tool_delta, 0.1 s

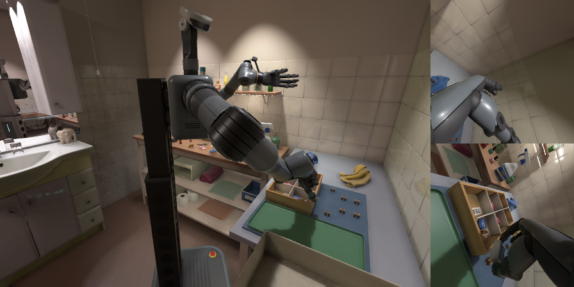R 382 438 671, 47 88 -9, 28 -6 96, 25, tips 15 17 123, 26 72 125, 6 45 63, -14 42 56. L 366 -16 1000, 70 -14 -70, -71 -30 -64, 96, tips 17 13 122, 29 -106 123, 6 -107 125, -18 -107 121. Base. Camera 552, 0 32 95, 100 1 0

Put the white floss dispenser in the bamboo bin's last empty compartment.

R532541484497506493485t503516497i499484496m500500500r500500500 L500500500 B500500500
